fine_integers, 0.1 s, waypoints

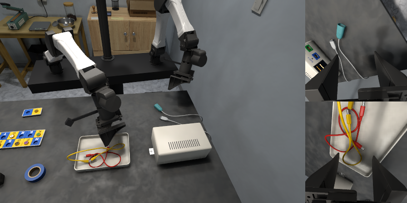R 589 -72 67, 37 18 -91, -92 -7 -39, 70. L 365 298 100, 35 -26 -90, -67 60 -44, 75. Camera 974 -33 657, -66 25 -71, 28 96 8
58891,-7213,6736,-20375,18266,-2257,6956,36471,29765,9976,-11764,26118,-5747,7500

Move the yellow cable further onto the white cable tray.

57015,-7752,10616,-20519,18510,-2120,6956,37863,29289,10197,-7448,27761,-5236,7500
